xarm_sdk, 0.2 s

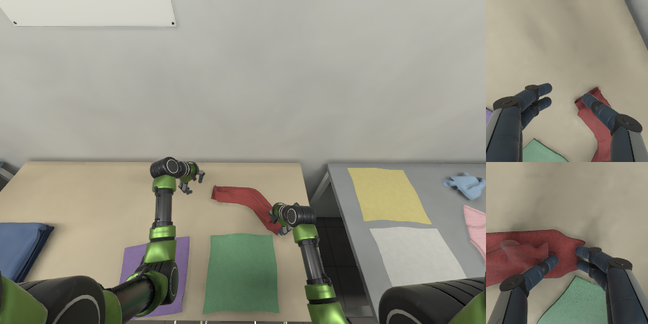R 433 -153 801, -1 -1 -100, -81 -59 2, 25, tips 0 -22 145, 12 21 147, -12 21 147. L 589 223 882, 9 0 -100, 70 -71 6, 45, tips 0 32 146, 12 -31 147, -12 -31 146. Base. Head 0 52. Camera 109 0 1661, 62 0 -78, 0 -100 0
right.set_servo_cartesian([432.5, -153.4, 800.8, 179.1, 0.1, -54.0])
right.set_gripper_position(172)
right.move_thumb(0.0, -21.6, 145.2)
right.move_index(11.5, 21.0, 146.8)
right.move_middle(-11.5, 21.0, 146.7)
left.set_servo_cartesian([589.2, 222.8, 882.4, 176.4, -3.6, 45.0])
left.set_gripper_position(306)
left.move_thumb(0.0, 31.8, 145.7)
left.move_index(11.5, -30.7, 147.0)
left.move_middle(-11.5, -30.7, 146.5)
base.move(0.0, 0.0, 0.0)
head.move(0.0, 51.6)

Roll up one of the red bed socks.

right.set_servo_cartesian([432.3, -153.2, 798.1, 179.1, 0.1, -54.0])
right.set_gripper_position(173)
right.move_thumb(0.0, -22.1, 145.2)
right.move_index(11.5, 21.2, 146.0)
right.move_middle(-11.5, 20.8, 146.3)
left.set_gripper_position(304)
left.move_thumb(0.0, 31.4, 145.7)
left.move_index(11.5, -30.0, 146.9)
left.move_middle(-11.5, -30.3, 146.4)
base.move(0.0, -0.1, 0.0)
head.move(0.2, 51.6)
